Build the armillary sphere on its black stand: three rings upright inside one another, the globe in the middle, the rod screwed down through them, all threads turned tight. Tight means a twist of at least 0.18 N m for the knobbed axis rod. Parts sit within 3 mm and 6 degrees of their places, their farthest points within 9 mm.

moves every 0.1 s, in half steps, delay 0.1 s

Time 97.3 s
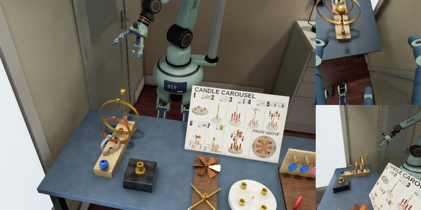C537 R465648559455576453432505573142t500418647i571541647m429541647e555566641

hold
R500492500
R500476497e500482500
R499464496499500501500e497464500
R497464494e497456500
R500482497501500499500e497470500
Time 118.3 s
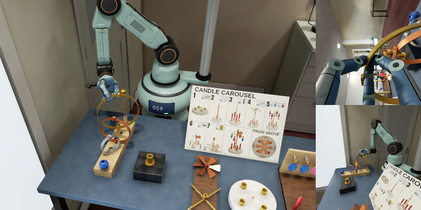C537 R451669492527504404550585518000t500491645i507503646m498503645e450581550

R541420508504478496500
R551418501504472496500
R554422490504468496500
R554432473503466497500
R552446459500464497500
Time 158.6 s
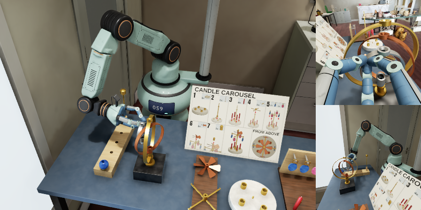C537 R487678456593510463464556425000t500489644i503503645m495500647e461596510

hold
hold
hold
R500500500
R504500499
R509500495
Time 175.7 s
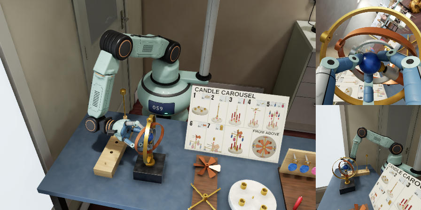C537 R492685445591490459509600497030t500484645i522513645m477513645e460612499

R500504500
R500508500
R500508500
R500508500
hold
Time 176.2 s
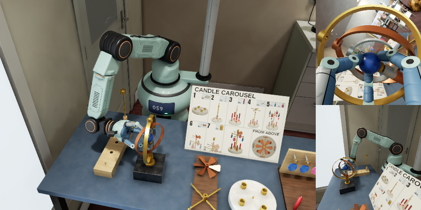C537 R492687445591491459509600498030t500484645i522513645m477513645e460613498

R500502500
hold
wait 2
R500502500t500505498i485494494m516494494
Rt500501500i499500500m501500500
Rt500498500i502501500m498501500
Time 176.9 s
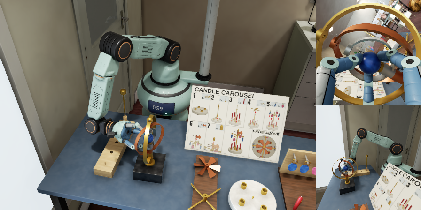C537 R492687445591491459509600498031t500483645i523513646m477513646e460614498

Rt500496500i503502500m497502500
Ri503502500m497502500
Rt500497500m498502500
Ri499500500m499501500
Ri498499500
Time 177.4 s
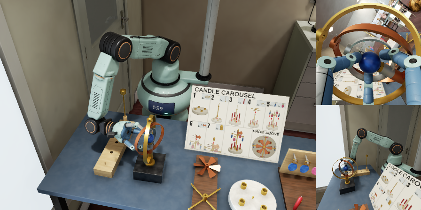C537 R492688445591491459509600498039t500478645i526515646m474515646e460614498

Rm499501500
R500502500
R500504500
R500506500
Rt500501499m499501500
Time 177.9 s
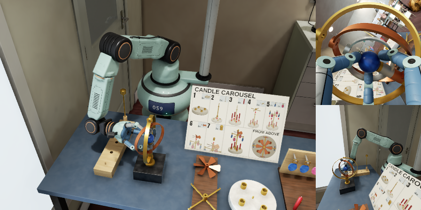C537 R492688445591491459509600498039t500477646i525514646m474515646e460614498

R500504500
R497502500t500503499
R496502501
R496502501t500504499
Rt500504498m503498500
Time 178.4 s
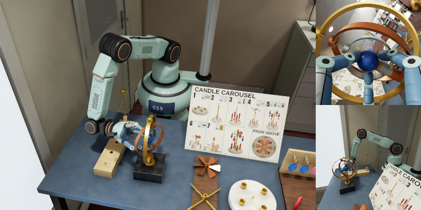C537 R492689445591491459509600498040t500476646i524514646m473516646e459615498

Rt500505498
hold
Rt500505498
R500500500t500497499i503502500m497501500
Rt500494500m496502501
Rt500492501i503502501
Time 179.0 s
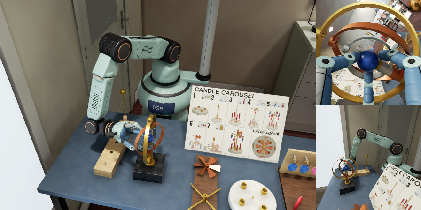C537 R492689445591491459509600498040t500475645i526515646m475515646e459615498

hold
Ri502501500
R500498500i502500500
Rt500499501
R500498500
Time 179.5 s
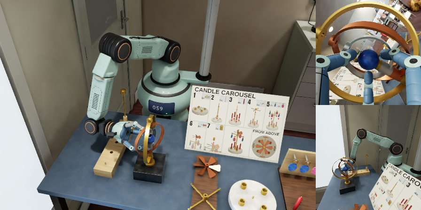C537 R492688445591491459509600498048t500468646i528516646m472516646e459615498

hold
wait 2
R497500500i500501500
hold
R493500501
R489502505501500501500
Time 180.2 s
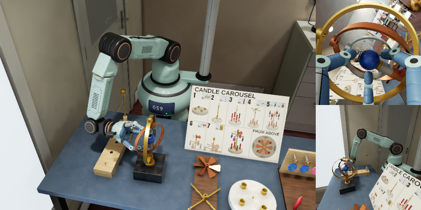C537 R491688445591491459509600498049t500467647i528517646m472516646e459614498

R479502509
R471500514
R466496519501500501500
R461492523503500506500
R461484529504498513500
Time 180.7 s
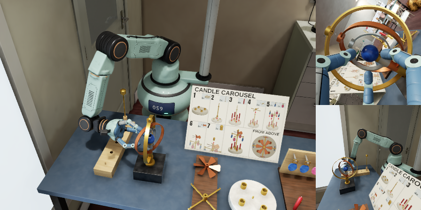C537 R483688449591494459507600500049t500467647i528517646m472516646e454613503

R465478530508496520500
R474470533511494526500
R482466536512494530500
R488466537513494531500i500499500
R491464537513494534500t500505500i496497500m503498500
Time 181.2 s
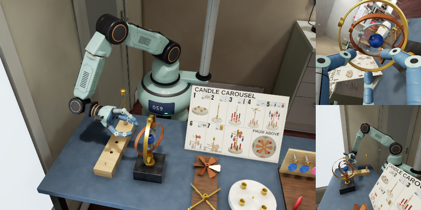C537 R476681459591519464483598509049t500467647i528517646m472516646e457596513

R494464537513492534500
R494464537512492533500t500501500i499499500m501499500
R492464535512492533500t500506498i493496498m508496498
R494466537512492533500t500501500i499500500m501500500
R493466539512492536500t500507498i493496498m507496498
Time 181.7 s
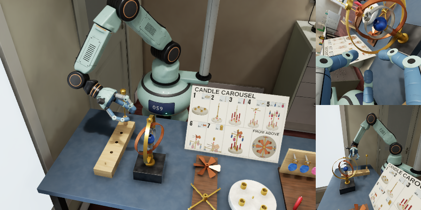C537 R474672469582550473453586517036t500474646i523513646m478513646e469578525

R493468539512492536500t500498501i502501501m498501501
R493470539511494534500
R492474541511494534500
R492476541511494534500
R491478542512494536500
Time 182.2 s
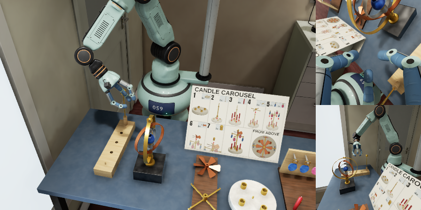C537 R471665480563576483427565521039t500472647i524514646m476514646e485565537

R491480542509494536500
R491482545509494536500
R490484548509494536500
R489488549509494536500
R489492552509496536500
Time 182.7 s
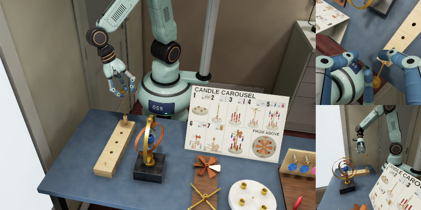C537 R467661493535594493409535521040t500472647i524514646m476514647e500558550

R488494553509496536500
R488498553508496534500
R488506551505496531500
R492510541504496524500
R494512531504496518500
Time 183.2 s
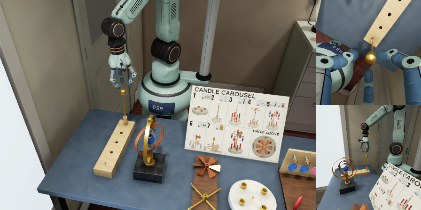C537 R463662507506600498402506518040t500472647i524514646m476514647e512556562

R495510518504498513500
R497508508
hold
hold
hold
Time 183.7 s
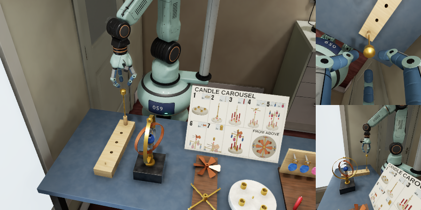C537 R462663509501600500402501517040t500472647i524514646m476514647e514556564

R499506501
R499516501
R497530500501500501500
R497540500
R497542500
R499538501
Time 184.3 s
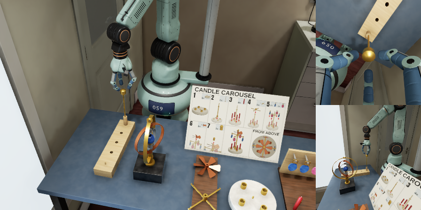C537 R462669509500600501402500517040t500472647i524514646m476514647e511556561

R499526501
R499516501
hold
hold
Rt500505500i496498500m504497500
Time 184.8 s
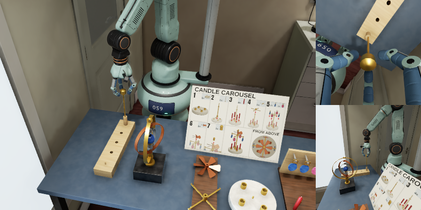C537 R461675510500600501402500517040t500472647i524514646m476514647e508556558

hold
Rt500505500i496498500m504497500
Rt500505500i496498500m504498500
Rt500505500i496498500m504498500
Rt500505500i496498500m504498500
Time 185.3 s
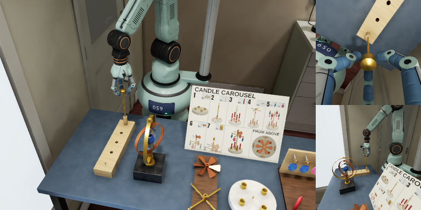C537 R461675510500600501402500517028t500479647i520511647m481511647e508556558

Rt500501500i499500500m501500500
Rt500513493i484490491m516491491
Rt500525485i470482478m530482478
Rt500533478i461477466m539477466
Rt500531479i462478468m538478467
R500492500i463478468
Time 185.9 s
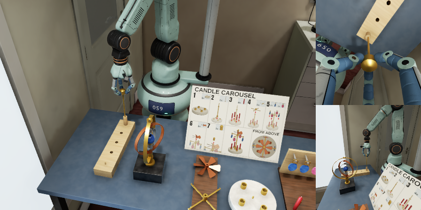C537 R461675510500600501402500517022t500483646i517510645m484510646e508556558

R500480500t500530480
R500460500
R500444500
R501432501
R501430501
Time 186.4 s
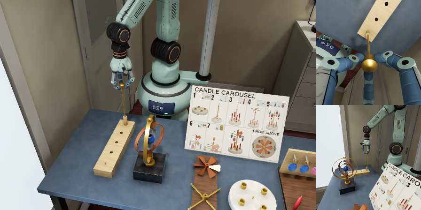C537 R461666510500600501402500517021t500483645i517510645m484510646e511556562

R500432500
R500438500
R500456500
R501474499
R500488500
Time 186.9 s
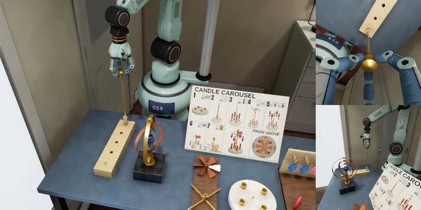C537 R462650510500600501402500517021t500483645i517510645m484510646e518556569

R500496500
hold
hold
R501496499500498500500
R502492496500494500500
R502484490500488500500
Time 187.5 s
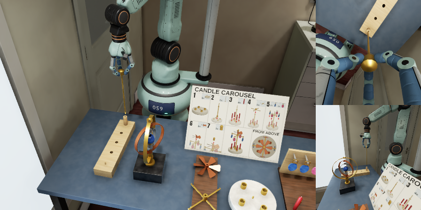C537 R462649509500600501401500515021t500483645i517510645m484510646e518556569

R503478486500482500500
R505474482501476501500
R505472476500470503500
R508474473500464500500
R508476473500462500500
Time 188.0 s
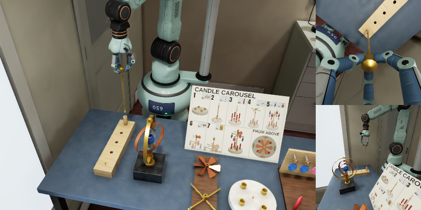C537 R463642504499600501400499491021t500483645i517510645m484510646e517556569

R508478470500464500500
R508480473500464500500
R506480475500462500500
R508478476499462501500
R508480476499462501500
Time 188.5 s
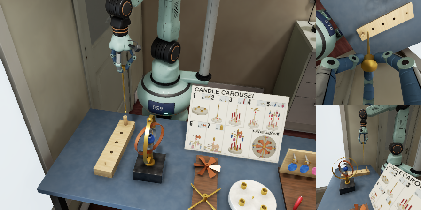C537 R465637497498600501408499460021t500483645i517510645m484510646e515556567

R506480478500462500500
R508482479500464500500
R508480479500464500500
R506480480500462500500
R505480482500462500500
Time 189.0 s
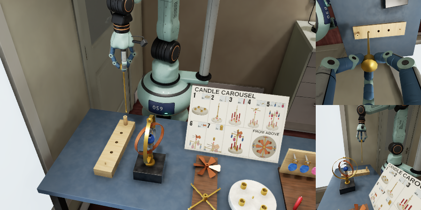C537 R467632491498600500430498428021t500483645i517510645m484510646e513556565

R505482482499462499500
R505482482499462499500
R505482482500464500500
R506482483500464500500
R506482483500462500500
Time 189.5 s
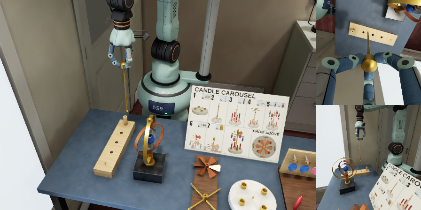C537 R468627486499600499459498409021t500483645i517510645m484510646e512556563

R506482483500462500500
R506482483499462499500
R506482483499464499500
R507482482500464500500
R507484482500462500500
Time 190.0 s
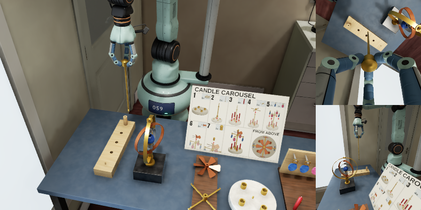C537 R470622481500600498494498400021t500483645i517510645m484510646e510556560

R506484483500462500500t500529481i462479468m537477466
R506484483499464501500
R509486483500464500500
R509484483500462500500
R507484482500462500500
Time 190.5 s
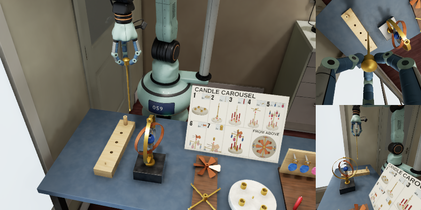C537 R472618476501600498529498404021t500483645i516511645m483510646e509556557

R507486482500464500500
R509486483500464500500
R509484483500462500500
R509484483500462500500
R510486482500462500500
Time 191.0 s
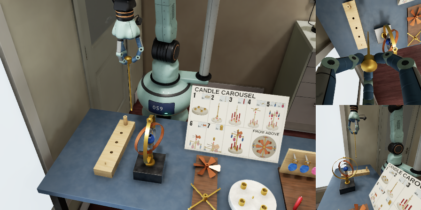C537 R474614471501600499561498421021t500483645i516511645m483510646e507557553

R510488482500464500500
R509486483500464500500
R509486483499464501500
R510486485499462501500
R512486483500462500500
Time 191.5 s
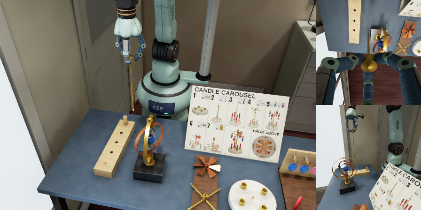C537 R477611467501600499584499446021t500483645i516511645m483510646e506558549

R512486483500462500500
R509488483500464500500
R510488485500464500500
R512486483500462500500i464478468m538478466
R512486483500462500500
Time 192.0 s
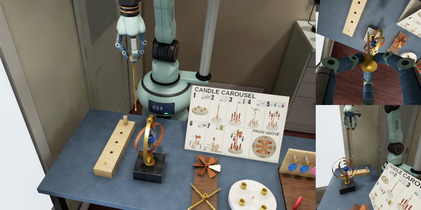C537 R480607462501600499598499479021t500483645i516511645m483510646e505559545

R510488485500462500500
R510488485500464500500
R510488485500464500500
R512490483500462500500
R513490485499462499500
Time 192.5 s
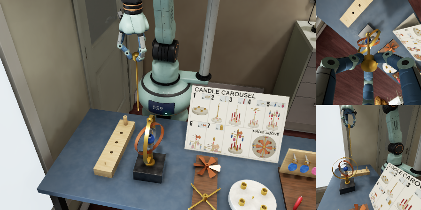C537 R483605458502600500599498510021t500483645i516510645m483510646e505560541

R513490485500462500500
R513490485500462500500
R512490483500464500500
R513490485500464500500
R515492483500462500500
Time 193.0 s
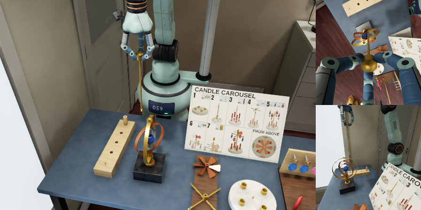C537 R486602454502600501590498544021t500483645i516510645m483510646e505561536

R513492485500462500500
R513494485500462500500
R515494483500464500500
R515494483500464500500
R515496483501462499500
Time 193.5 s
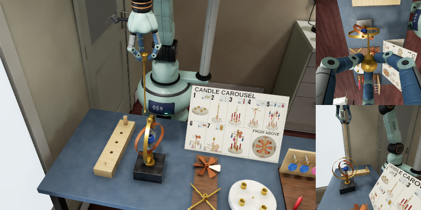C537 R490600449501600502569498573021t500483645i516510645m483510646e505563531

R515498483500462497500
R515498483499464499500
R513498485500466500500
R510500487500472500500
R509500489500480500500t499529482m539479466
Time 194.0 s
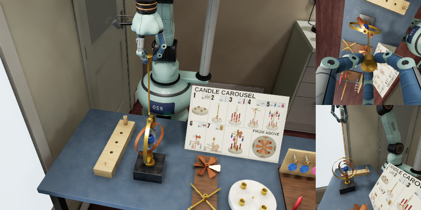C537 R494600445502600503539497592021t500483645i516510645m483510646e505566525

R506500494500486500500
R503500497500492500500
hold
R500498500
hold
hold
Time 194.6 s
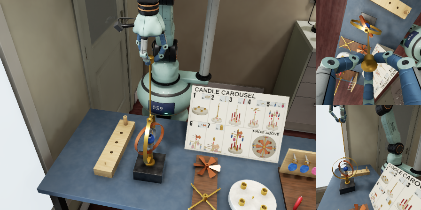C537 R495600444501600503532497595021t500483645i517510645m484510646e505567523

R500500500
R499502499
R499506496
R497512494
R499520493
R497526494
R499536496499500501500
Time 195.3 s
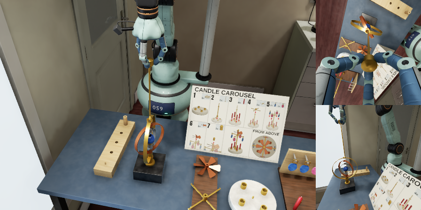C537 R494603442501600503532497595021t500483645i517510645m484510646e505567523

R499542499
R500544500
R500546500
R500546500
R500546500
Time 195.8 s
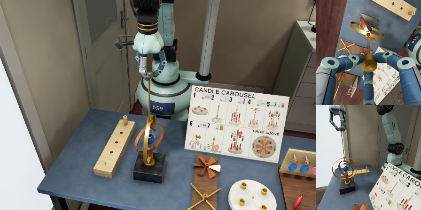C537 R494616442501600502532498595021t500483645i517510645m484510646e506565527

R500546500
R500546500
R500546500
R500546500
R500546500
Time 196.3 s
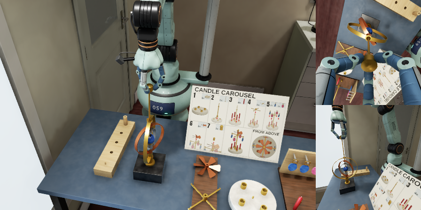C537 R494629442501600502532498595021t500483645i517510645m484510646e506565527

R500546500
R500546500
R500546500
R500546500
R499546499
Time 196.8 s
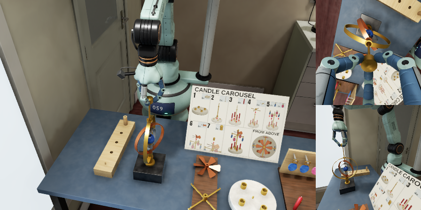C537 R494642442501600502532498595021t500483645i517510645m484510646e506566526

R499546499
R500546500
R500542500
R500538500
R500528500
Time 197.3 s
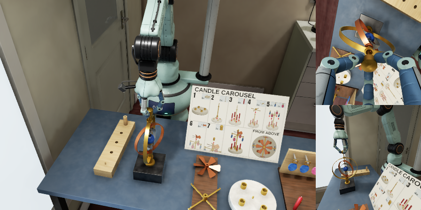C537 R494653442501600502532498595021t500483645i517510645m484510646e505567524

R500518500
R500512500
R500510500
R500506500
R499506499t499528483i463478468m538477465
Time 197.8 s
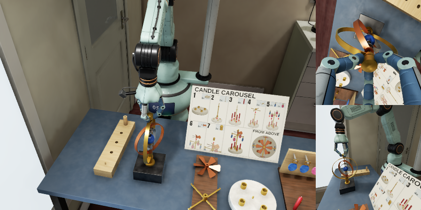C537 R494659443501600502532498595021t500483645i517511645m484511646e505567523

hold
hold
R499504496500546500500t499524487i467481475m534480473
R497506497500592500500t499520489i471483479m531482477
R497506497501612501500t499518491i473485482m528483480
R497506497501612501500t499516492i475486484m526484482
